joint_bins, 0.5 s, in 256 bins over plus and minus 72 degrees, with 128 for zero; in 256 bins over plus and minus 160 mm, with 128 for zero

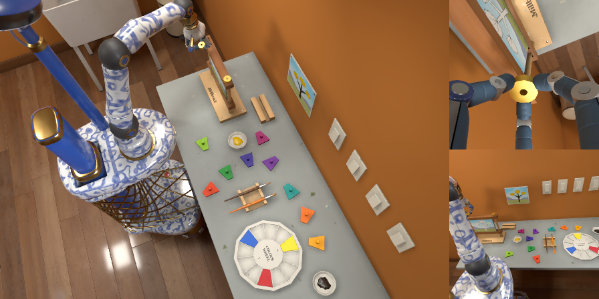R joints -19 11 12 97 -2 60 -91, 469 235 1130, 17 12 -98, -54 84 0, 24, tips 0 -20 145, 17 10 145, -18 10 146. Torso joints 555. Base. Camera 268 -806 2285, 9 42 -90, 93 -36 -8

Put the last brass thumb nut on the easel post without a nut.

121 163 139 76 115 164 79 16 128 127 129 128 129 128 128 128 128 128 128 128 128
